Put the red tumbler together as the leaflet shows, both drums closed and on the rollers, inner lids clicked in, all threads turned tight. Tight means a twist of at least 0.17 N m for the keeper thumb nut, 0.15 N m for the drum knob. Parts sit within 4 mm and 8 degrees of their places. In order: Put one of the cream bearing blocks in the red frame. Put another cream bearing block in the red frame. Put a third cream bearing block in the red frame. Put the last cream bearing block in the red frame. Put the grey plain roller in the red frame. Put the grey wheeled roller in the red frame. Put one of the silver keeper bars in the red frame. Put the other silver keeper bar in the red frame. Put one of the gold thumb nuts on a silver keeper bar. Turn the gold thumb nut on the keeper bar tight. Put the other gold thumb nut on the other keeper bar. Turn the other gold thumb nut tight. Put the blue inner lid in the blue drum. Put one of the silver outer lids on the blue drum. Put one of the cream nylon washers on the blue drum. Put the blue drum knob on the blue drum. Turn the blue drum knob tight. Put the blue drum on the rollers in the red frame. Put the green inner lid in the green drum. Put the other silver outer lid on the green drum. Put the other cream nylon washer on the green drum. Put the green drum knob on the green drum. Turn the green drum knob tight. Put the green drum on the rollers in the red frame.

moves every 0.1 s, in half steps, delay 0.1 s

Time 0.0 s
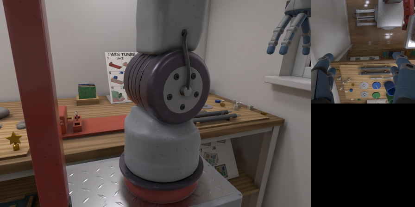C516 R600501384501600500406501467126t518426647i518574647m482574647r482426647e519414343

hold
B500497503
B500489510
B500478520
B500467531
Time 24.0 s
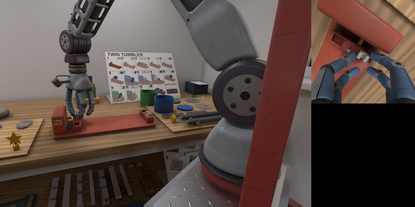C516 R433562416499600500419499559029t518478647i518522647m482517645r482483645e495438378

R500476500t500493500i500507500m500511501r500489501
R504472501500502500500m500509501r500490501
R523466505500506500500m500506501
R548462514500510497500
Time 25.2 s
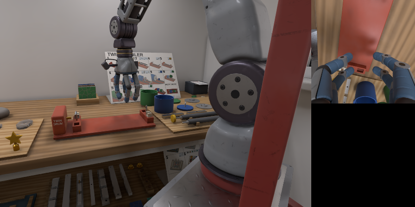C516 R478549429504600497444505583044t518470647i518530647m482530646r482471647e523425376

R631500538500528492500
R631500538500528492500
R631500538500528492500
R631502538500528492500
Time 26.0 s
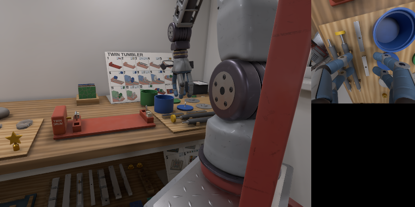C516 R536549445511599493484509598044t518470647i518530647m482530646r482471647e543423381

R632506539503526491500
R631506541501526490500
R631510541501528490500
R632510539504528490500
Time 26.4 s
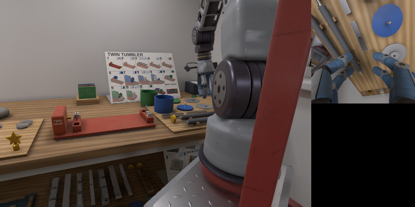C516 R564550453515598491505509599044t518470647i518530647m482530646r482471647e552426388

R632512539504528490500
R631512541503526489500
R632516542503526489500
R631516541504526490500
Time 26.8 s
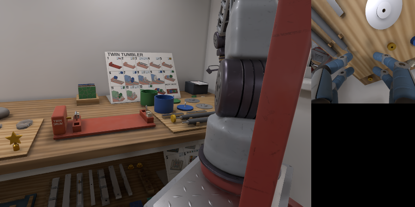C516 R593552461519598489526506596044t518470647i518530647m482530646r482471647e563431397

R626522539504526490500
R616524538504524490500
R591528530503518491500
R560528519503512494500
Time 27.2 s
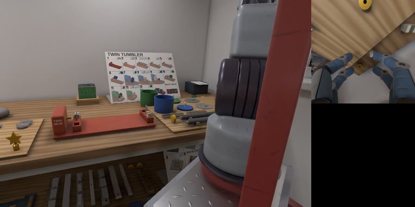C516 R620557469522597487545502589044t518470647i518530647m482530646r482471647e577441407

R528520511
hold
hold
hold
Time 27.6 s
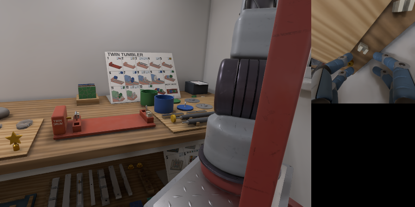C516 R629560471524596486550500587044t518470647i518530647m482530646r482471647e581445410

R499510501t500501500i500499500
R500522503t500505499i500494499m500495499r500505499
R499528501t500502500i500498500m500499500r500501500
R500524500t500502500i500497500m500498500r500502500
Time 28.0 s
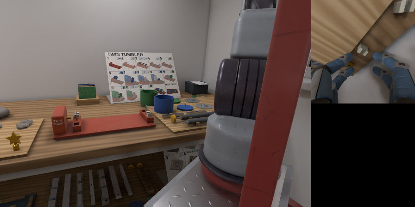C516 R629563472524596487550500587041t518471647i518529647m482529646r482471646e581446411

R500518500i500501500
R500512500
R500508500
hold
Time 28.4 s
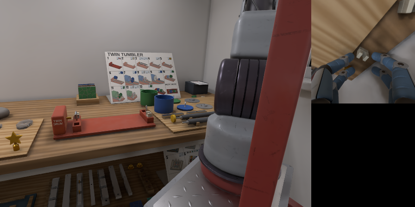C516 R628567472524596487549500587038t518473647i518527647m482527646r482473646e582448413

R500500500
hold
Rt500502500i500499500m500499500r500501500
Rt500506500i500495500m500496500r500504500
hold
Rt500505500i500495500m500496500r500504500
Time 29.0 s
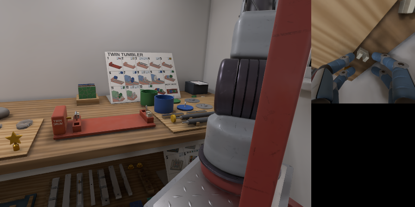C516 R628567472524596487549500587035t518476647i518526646m482526646r482474646e582448413

Ri500495500m500496500r500504500
Rm500496500r500504500
Rt500503499i500497499m500498500
Rt500505498i500496498m500497499r500503499
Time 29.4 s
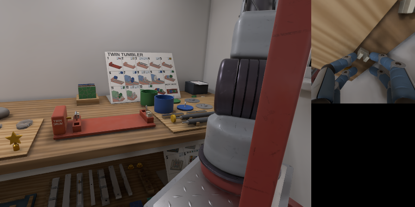C516 R628567472524596487549500587026t518479647i518522647m482521646r482480646e582448413

Rt500506498i500495498m500497499r500503499
R500492500
R500484500i500494499
R500476500t500504499
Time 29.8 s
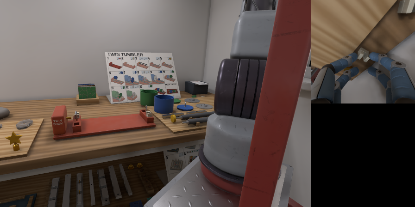C516 R628566472524596487549500587025t518481646i518522646m482518645r482482645e582448413

R497468500500502500500
R480458495500508500500
R456452488501516501500
R426450478503526503500
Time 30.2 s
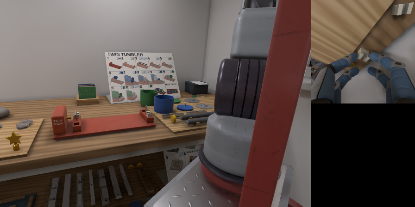C516 R625558471523596486553500585025t518481646i518522647m482518645r482483645e580445410

R401456473506534503500
R386464467506538503500
R381470465504542504500
R379476466503542506500
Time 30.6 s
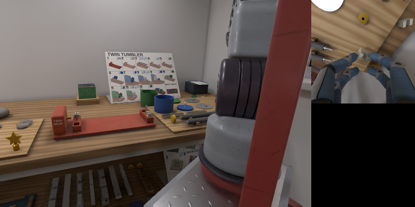C516 R603549465518597485573497568025t518481646i518522647m482518645r482483645e570435402

R379480466503542506500
R378484465501544504500
R378486465501544504500
R378488465501542504500
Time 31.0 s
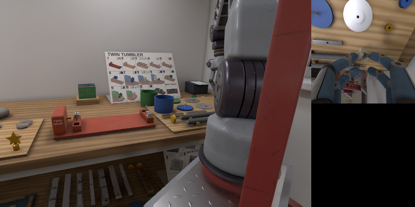C516 R577545457510598483591498542025t518481646i518522647m482518645r482483645e559429393

R378490465500544503500
R377494466499544504500
R377496466499544504500
R377496466497544503500
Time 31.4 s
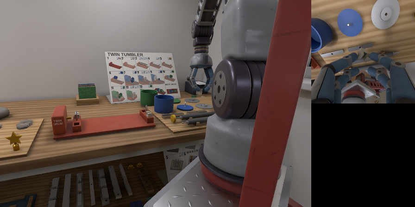C516 R550543449502598481599500511025t518481646i518522647m482518645r482483645e550425387

R377500466497542503500
R378504465496542504500
R378508465494544503500
R377512466494544503500
